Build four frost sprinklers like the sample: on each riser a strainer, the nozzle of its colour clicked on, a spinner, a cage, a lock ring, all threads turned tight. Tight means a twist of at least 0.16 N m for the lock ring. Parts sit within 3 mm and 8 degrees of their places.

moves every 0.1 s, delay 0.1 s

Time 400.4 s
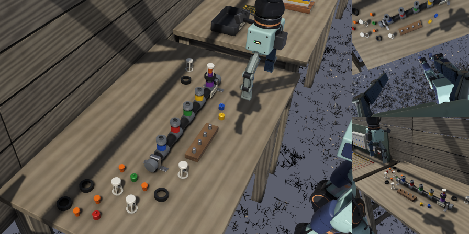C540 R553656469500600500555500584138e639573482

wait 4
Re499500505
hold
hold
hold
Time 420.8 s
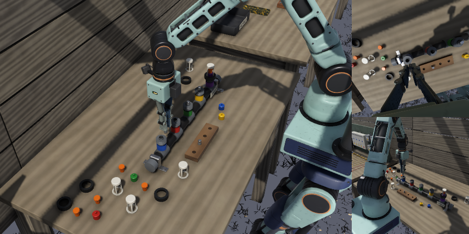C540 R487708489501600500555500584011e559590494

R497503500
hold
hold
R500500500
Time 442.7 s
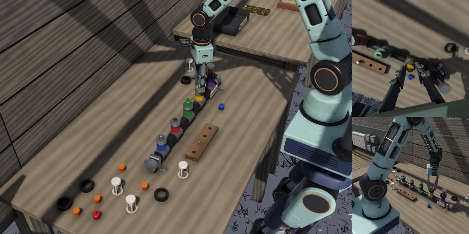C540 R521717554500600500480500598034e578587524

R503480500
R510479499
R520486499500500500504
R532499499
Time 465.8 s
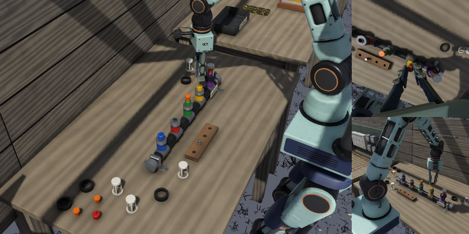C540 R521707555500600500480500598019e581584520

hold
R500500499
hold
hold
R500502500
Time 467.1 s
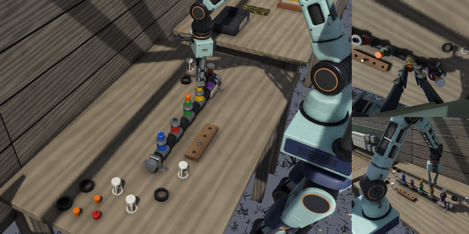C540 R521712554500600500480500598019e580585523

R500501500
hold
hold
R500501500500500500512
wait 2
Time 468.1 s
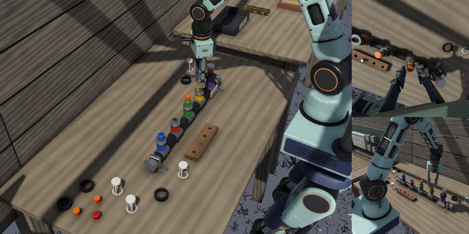C540 R521711554500600500480500598032e581584521

R498480521
R496486534
R495494544500500500500
R494500550
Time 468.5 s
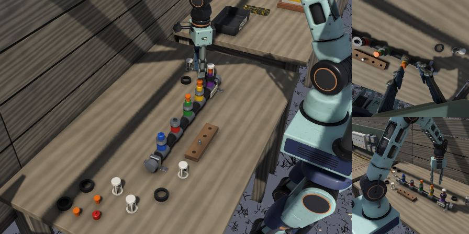C540 R520703565500600500480500598045e581586526

R494504552
R494508549
R494510549
R494512548
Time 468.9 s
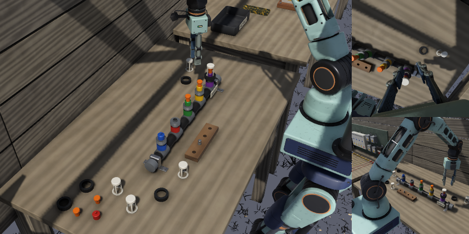C540 R518706587500600499479501598045e576596539

R494514549
R494517547
R495520546
R496524542
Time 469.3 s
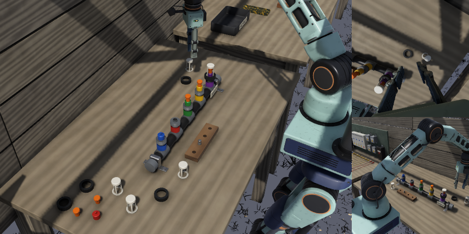C540 R516712608501600499480501598045e571612552

R496526535
R496525525
R498521513
R499514505
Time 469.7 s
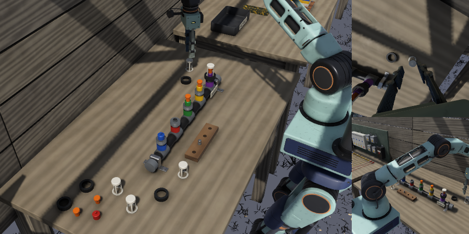C540 R515723622501600499479501598045e568627559

R499507501
hold
hold
R500500500
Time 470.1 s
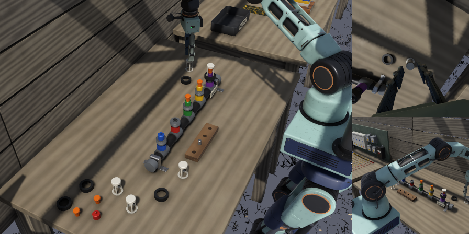C540 R514726623500600500479500598045e568627559

hold
hold
R501505500
R501510500
R501512500
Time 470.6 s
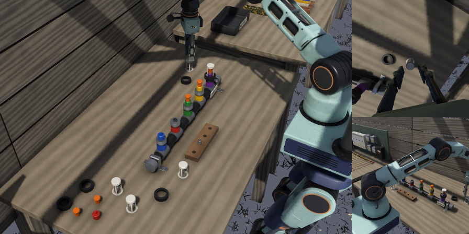C540 R515728623500600500480500598045e568628560

R500511500
R500507500
R500504500
hold
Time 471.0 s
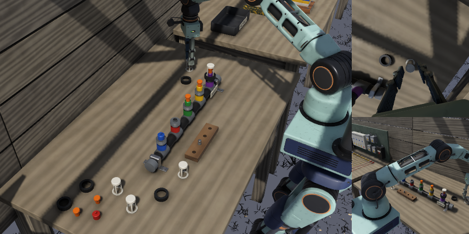C540 R515732623500600500480500598045e568630560

hold
R500500500500500500481
hold
hold
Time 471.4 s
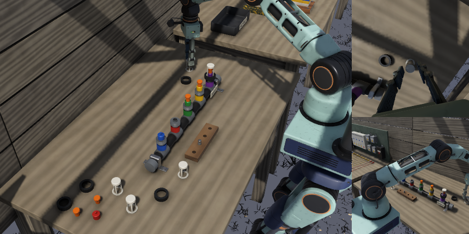C540 R515732623500600500480500598037e568630560

hold
hold
hold
R500491498
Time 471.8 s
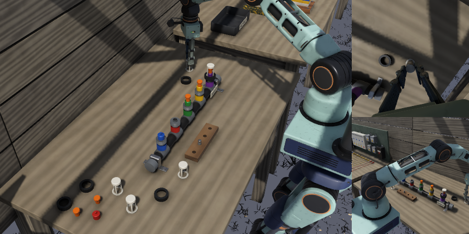C540 R515732623500600500479500598028e568630560

R500480495
R502470484
R503466473
R504465466
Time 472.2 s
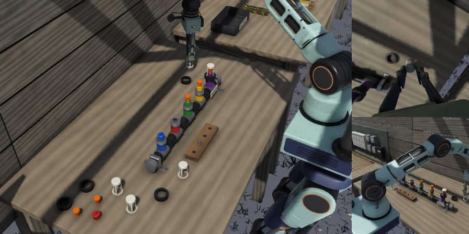C540 R515721616500600501480499598028e570618555

R504468462
R505471458
R505474457
R505476456
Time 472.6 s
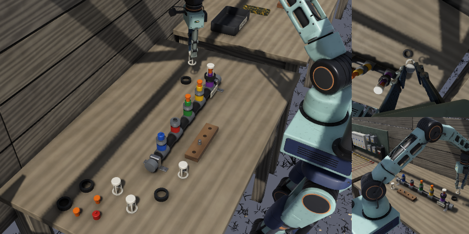C540 R517708598500600501480499598028e575600543

R505477455
R505479455
R505481454
R505483454
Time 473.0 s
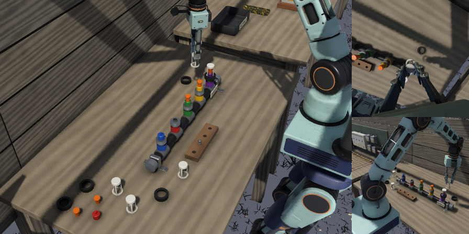C540 R519698578500600501480499598028e581588529

R505485453
R505490456
R504495459
R503502471
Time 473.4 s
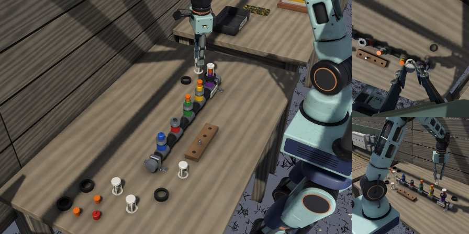C540 R521694559500600501480499598028e586581517

R502507484
R500507494
R500504499
R500502500
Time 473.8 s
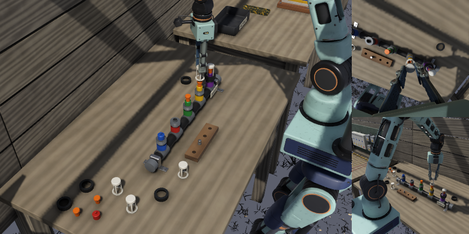C540 R521696554500600500480500598028e586581516

hold
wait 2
R500502501
R500505501
R500509500
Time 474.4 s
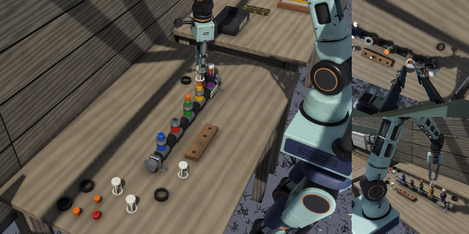C540 R521697555500600500480500598028e586581517

R500511500
R500512500
R500513500
R500514500
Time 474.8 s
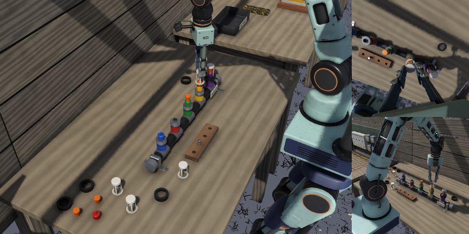C540 R521702555500600500480500598028e584582519

R500514500
R500512500
R500509500
R500507500
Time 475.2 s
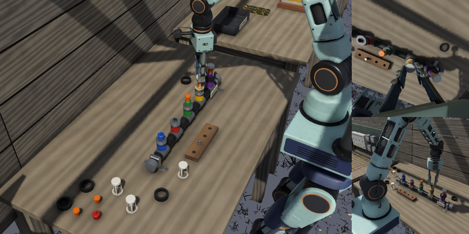C540 R521707555500600500480500598028e581584521

R500505500
hold
hold
R500501500500500500511
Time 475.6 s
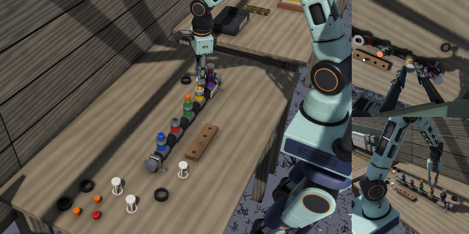C540 R521709555500600500480500598028e581584521

hold
hold
hold
R500498500
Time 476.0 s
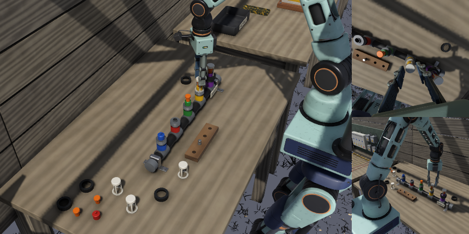C540 R521709555500600500480500598040e581584521

R500489500
R500479502500498500520
R497474513500492500500
R492474527500485500500
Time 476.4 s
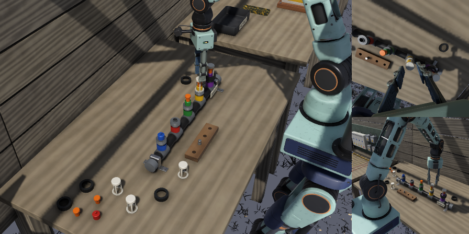C540 R521701557500600500474499597051e584583520

R489488539499479500500
R488502548500475500500
R487514549500472500500
R487522546500472500500
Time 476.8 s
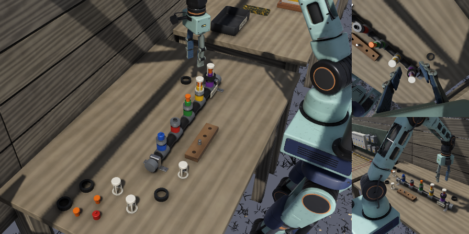C540 R516700576500600499441501581060e580590532

R489529543501471501500
R490534539501471501500
R491539534501472501500
R491544528501474501500
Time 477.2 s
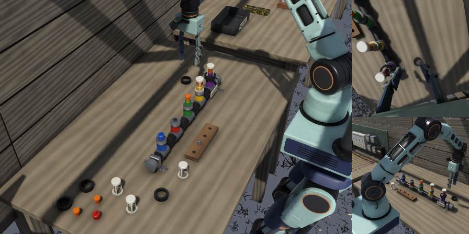C540 R512715593500600499413501549060e575605548

R494545520501477501500
R496543513501482501500
R498533506501489501500
R498523502501495500500
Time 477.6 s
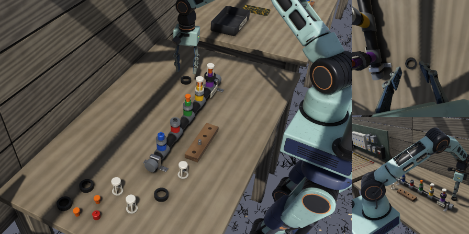C540 R510733600500600499403500523060e572618556

R499512501
R500506500
hold
hold
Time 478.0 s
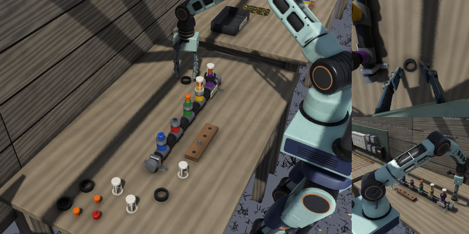C540 R510736600500600500402500522060e571620557

hold
hold
R500505499
R500510499
R500513500
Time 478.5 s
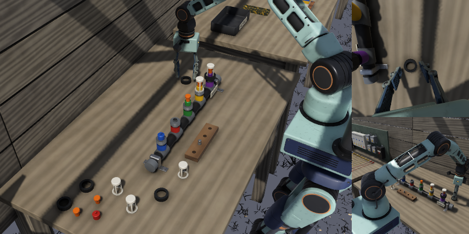C540 R510738600500600500403500522060e570621557

R499511500
R500507500
R500504500
hold
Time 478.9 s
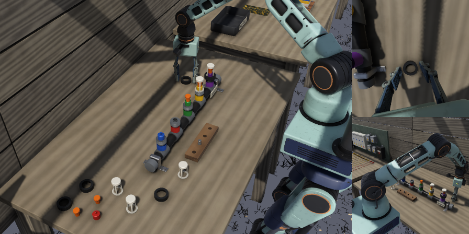C540 R510742600500600500403500522060e570623558

hold
R500499500500500501481
hold
hold
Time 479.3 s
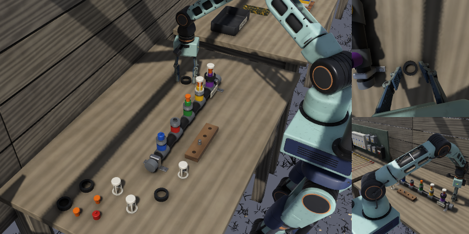C540 R510741600499600500403500522048e570623558

hold
hold
hold
R500491500500497500495
R500480498500493500500
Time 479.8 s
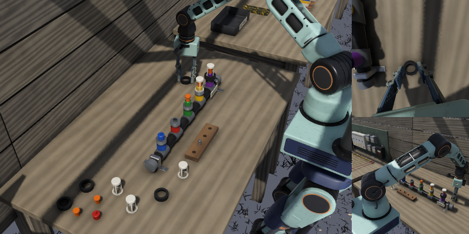C540 R510741600500600500402500522044e570622558

R502467494500486500500
R504459490500479499500
R505455483500473499500
R506456476500470499500
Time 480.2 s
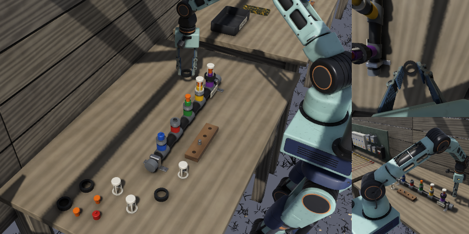C540 R511726597500600500400500497043e576611554

R508460471500468500500
R509464467499466500500e523474488
R510469464499467499500e522477487
R510473461499468499500
